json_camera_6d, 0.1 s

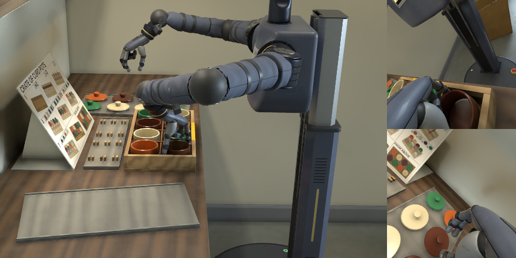R -240 -247 2265, -3 93 36, -98 4 -19, 30, tips 15 24 125, 24 69 125, 6 70 125, -10 40 66, -21 39 60. L -53 55 1764, -3 93 37, -70 24 -67, 63, tips 15 6 125, 15 -99 125, 6 -44 65, -10 -42 57, -22 -41 52. Base. Camera 762, 2 -93 -37
{"right": {"position": [-0.240, -0.247, 2.265], "rotation": [0.190, 0.361, -0.913, -0.981, 0.043, -0.188], "gripper": 0.030, "thumb": [0.015, 0.024, 0.125], "index": [0.024, 0.069, 0.125], "middle": [0.006, 0.070, 0.125], "ring": [-0.010, 0.040, 0.066], "little": [-0.021, 0.039, 0.060]}, "left": {"position": [-0.053, 0.055, 1.764], "rotation": [0.712, 0.275, -0.646, -0.702, 0.244, -0.669], "gripper": 0.063, "thumb": [0.015, 0.006, 0.125], "index": [0.015, -0.099, 0.125], "middle": [0.006, -0.044, 0.065], "ring": [-0.010, -0.042, 0.057], "little": [-0.022, -0.041, 0.052]}, "base": [0.000, 0.000, 0.000]}

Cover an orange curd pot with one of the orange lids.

{"right": {"position": [-0.240, -0.247, 2.265], "rotation": [0.190, 0.362, -0.913, -0.981, 0.043, -0.188], "gripper": 0.030, "thumb": [0.015, 0.024, 0.125], "index": [0.023, 0.069, 0.126], "middle": [0.006, 0.070, 0.125], "ring": [-0.010, 0.040, 0.066], "little": [-0.021, 0.040, 0.060]}, "left": {"position": [-0.053, 0.055, 1.764], "rotation": [0.712, 0.275, -0.646, -0.702, 0.244, -0.669], "gripper": 0.067, "thumb": [0.015, 0.009, 0.124], "index": [0.015, -0.102, 0.125], "middle": [0.006, -0.043, 0.071], "ring": [-0.010, -0.040, 0.062], "little": [-0.022, -0.040, 0.056]}, "base": [0.000, 0.000, 0.000]}
